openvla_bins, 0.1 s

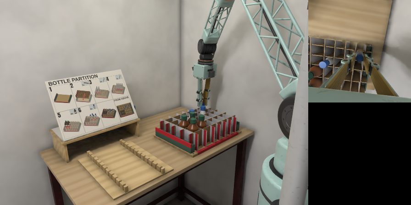R 298 -2 1483, 0 93 35, 78 -22 58, 35. Camera 620, -4 -95 -31

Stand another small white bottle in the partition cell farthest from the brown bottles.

128 128 128 128 128 128 60
